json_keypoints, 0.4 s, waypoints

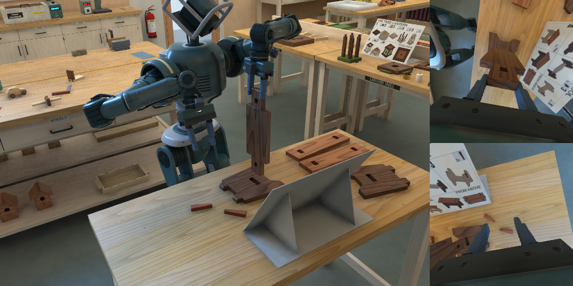R 396 -345 1161, 36 -11 -93, -29 -96 0, 53. L 391 -64 1243, -2 -10 -100, 97 -26 1, 56. Base. Camera 1148 -1084 1726, -61 64 -47, 74 67 -4
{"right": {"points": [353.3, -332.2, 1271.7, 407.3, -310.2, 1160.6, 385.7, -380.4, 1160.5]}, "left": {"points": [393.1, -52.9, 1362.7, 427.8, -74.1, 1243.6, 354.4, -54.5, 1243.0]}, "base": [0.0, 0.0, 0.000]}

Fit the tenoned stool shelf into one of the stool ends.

{"right": {"points": [353.5, -342.3, 1269.0, 407.5, -320.8, 1157.7, 385.7, -391.0, 1157.9]}, "left": {"points": [390.7, -60.3, 1352.8, 422.0, -81.6, 1233.6, 355.0, -61.8, 1233.0]}}
